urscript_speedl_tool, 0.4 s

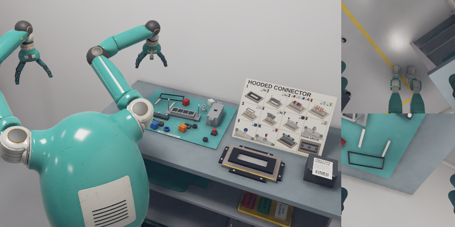R -73 758 1617, -4 94 34, -100 -1 -9, 126, tips 0 -75 146, 12 74 147, -12 74 147. L -612 758 1429, 0 100 0, 89 0 46, 126, tips 0 75 145, 12 -74 147, -12 -74 147. Base. Camera 1031, 2 55 84, 100 -4 0

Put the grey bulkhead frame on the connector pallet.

speedl(in_tool([0.071, -0.101, 0.048, -0.04, 0.20, -0.69]), a=5) # right
rq_move(48) # right
set_thumb([0.000, 0.038, -0.001]) # right
set_index([0.000, -0.041, -0.001]) # right
set_middle([0.000, -0.041, -0.001]) # right
speedl(in_tool([0.000, 0.000, 0.000, 0.00, 0.00, 0.00]), a=5) # left
rq_move(0) # left
set_thumb([0.000, 0.000, 0.000]) # left
set_index([0.000, 0.000, 0.000]) # left
set_middle([0.000, 0.000, 0.000]) # left
set_base([0.001, 0.000, 0.001])
